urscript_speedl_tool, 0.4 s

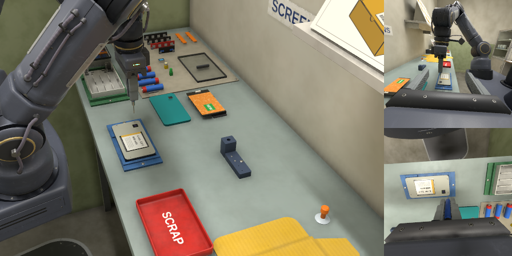R -142 537 908, 0 100 0, -39 0 92, 12. L -236 477 1054, 37 0 -93, -93 0 -37, 94. Base. Camera 640, 1 58 82, 100 -1 0

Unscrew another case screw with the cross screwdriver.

speedl(in_tool([0.000, -0.001, -0.041, 0.00, -0.01, -0.01]), a=5) # right
rq_move(254) # right
speedl(in_tool([0.000, 0.001, 0.000, 0.00, 0.00, 0.00]), a=5) # left
rq_move(38) # left
set_base([0.000, 0.000, 0.000])
